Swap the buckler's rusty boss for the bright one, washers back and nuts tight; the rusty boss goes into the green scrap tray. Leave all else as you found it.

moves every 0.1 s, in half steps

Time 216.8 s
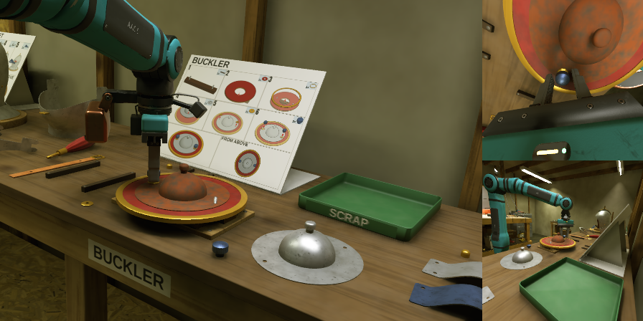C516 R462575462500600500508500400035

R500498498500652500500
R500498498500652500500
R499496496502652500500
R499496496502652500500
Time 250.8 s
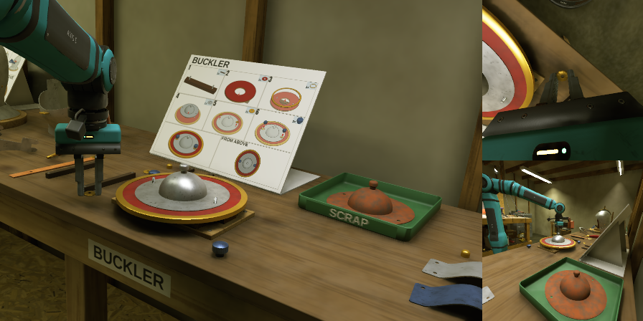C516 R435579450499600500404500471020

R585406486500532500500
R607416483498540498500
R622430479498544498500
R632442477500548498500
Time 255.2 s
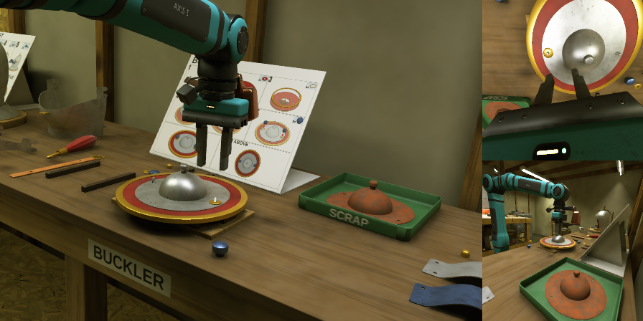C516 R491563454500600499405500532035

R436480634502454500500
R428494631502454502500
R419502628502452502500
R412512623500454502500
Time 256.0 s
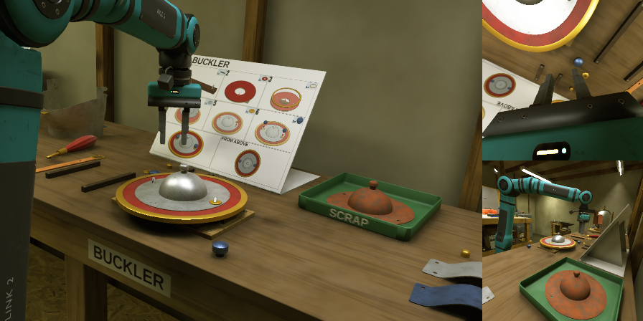C516 R467564491501600499401500485035

R400554581502462502500
R425560557502472502500
R452558533
R478542513
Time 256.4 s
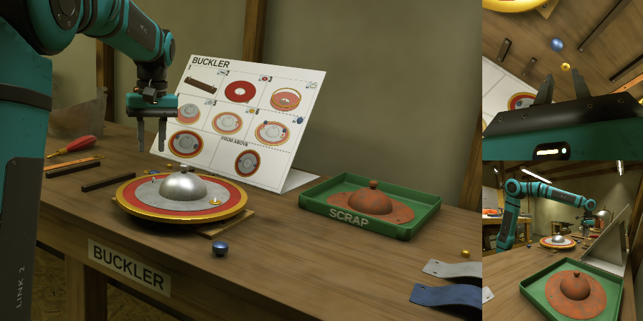C516 R452574504500600500406500465035

hold
R496506499500498500500
R498500498
hold
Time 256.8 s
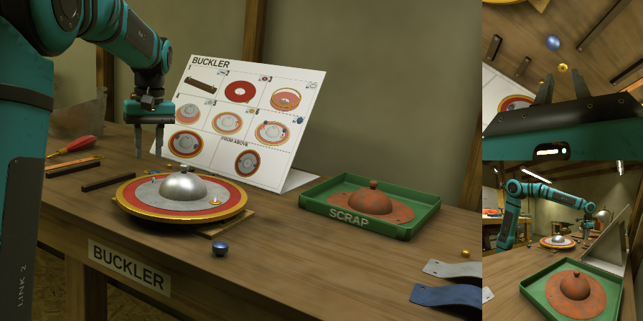C516 R451577505500600500407500464035

hold
R499512496
R499528496
R499540496
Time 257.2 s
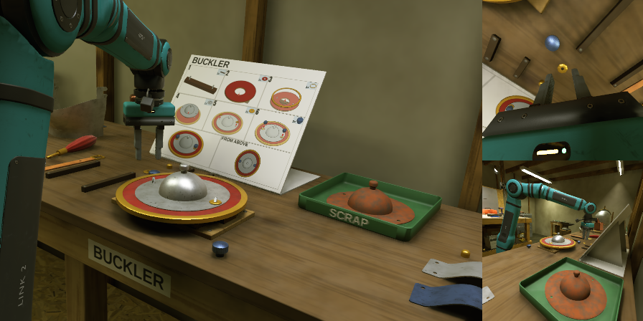C516 R451579505500600500407500464035

R500542498
R500536498
R500528498
hold
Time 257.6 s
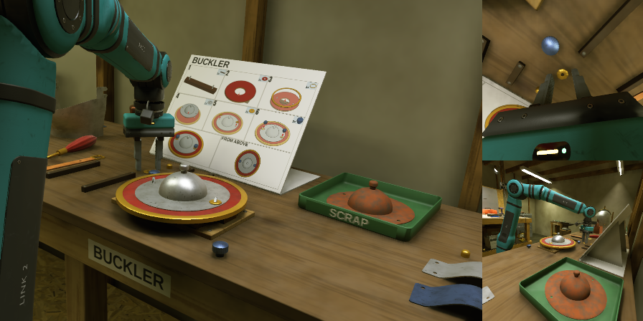C516 R451585505500600500407500464035

hold
hold
hold
R499498496500500500465
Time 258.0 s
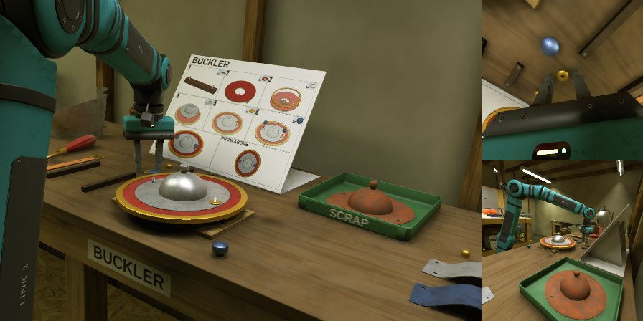C516 R451587505500600500407500464035

hold
hold
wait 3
R501476494500502500500
R504450485500504500500
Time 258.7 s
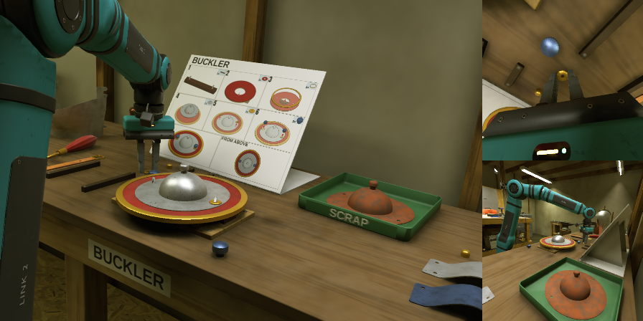C516 R451586505500600500407500464020

R511420460502514500500
R519402431502524500500
R524402400500536500500
R530412381500542500500
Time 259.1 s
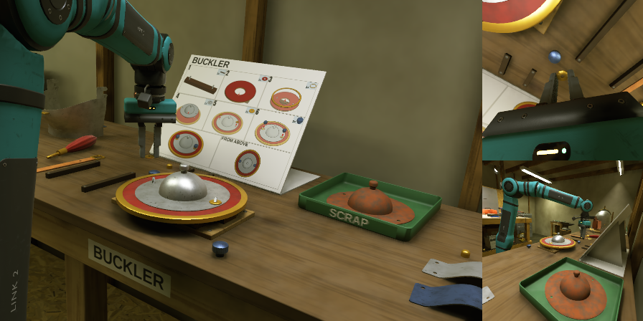C516 R453573496500600500403500474020

R534430368500548500500
R535444360500550500500
R535460360498550500500
R532476368498548500500
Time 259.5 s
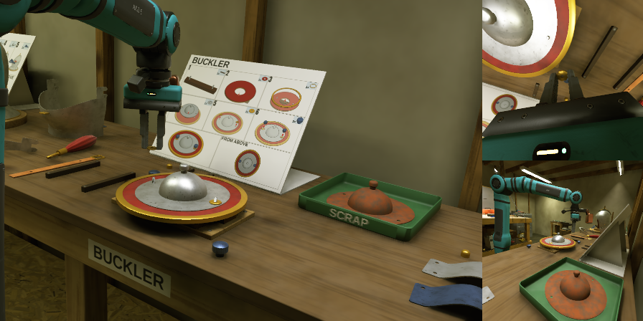C516 R459564476500600501400500501020

R524502400498536500500
R515522435500522498500
R508524469500510498500
R502516486
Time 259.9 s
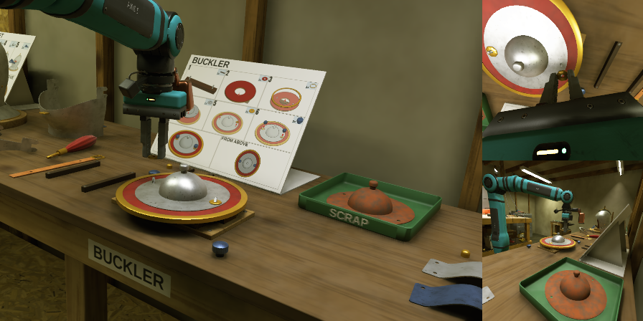C516 R462565463500600500401500517020

R501504494500502500500
hold
hold
hold
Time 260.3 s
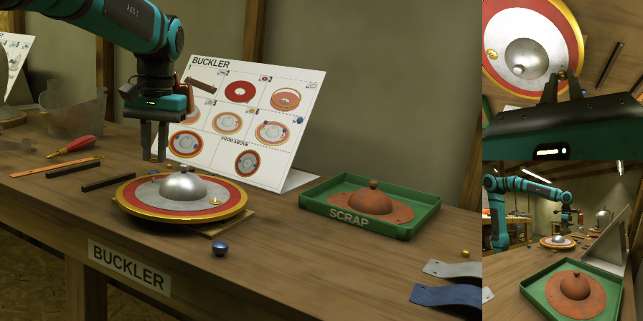C516 R462566462500600500402500518020

hold
R500516498
R500532498
R500544498
R500544498
